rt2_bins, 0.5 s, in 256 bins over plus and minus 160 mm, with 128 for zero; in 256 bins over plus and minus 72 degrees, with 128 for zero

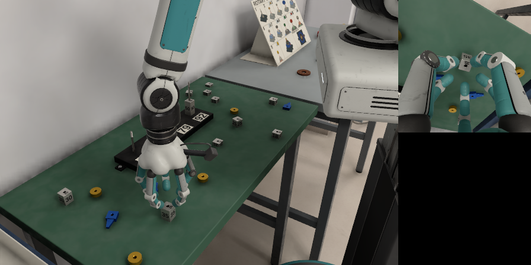R 452 196 68, 0 0 -100, 78 63 0, 41, tips 0 -29 146, 27 -9 147, 17 23 147, -16 23 147, -28 -9 147. Base. Camera 240 763 599, 20 -83 -53, -97 -22 -2

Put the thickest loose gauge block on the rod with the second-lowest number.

0 128 129 103 128 128 128 189 128 128 128 128 128 128 128 128 128 128 128 128 128 128 128 128 128 128
